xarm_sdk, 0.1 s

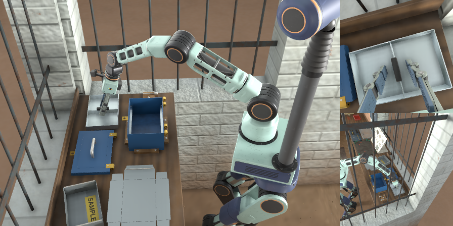R 736 -77 38, 30 12 -94, 37 -93 0, 51. Base. Camera 44 1088 1186, 22 -71 -67, -96 -30 -1
arm.set_servo_cartesian([736.5, -77.0, 38.1, -179.8, -19.2, 21.6])
arm.set_gripper_position(312)
base.move(0.0, 0.0, 0.0)

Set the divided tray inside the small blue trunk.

arm.set_servo_cartesian([736.4, -77.1, 38.3, -179.8, -19.2, 21.6])
arm.set_gripper_position(65)
base.move(0.1, 0.0, 0.0)
